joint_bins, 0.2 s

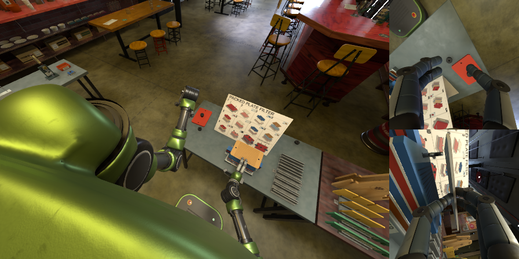R joints -39 -19 94 -57 -40 73, 492 -74 135, 99 0 13, -13 0 99, 0, tips 0 -7 144, 12 7 146, -12 7 146. L joints 14 16 103 -22 -86 -149, 573 386 232, 0 0 -100, 64 77 0, 46, tips 0 32 146, 12 -31 147, -12 -31 147. Torso joints 748. Base. Camera 93 38 920, 47 29 -84, 53 -85 0

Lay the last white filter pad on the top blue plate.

128 130 122 124 130 134 1 128 128 128 128 128 128 128 128 128 128 128 128 128 128 128 93 128 128 128 128 128 128 128 128 128 128 128 128 128
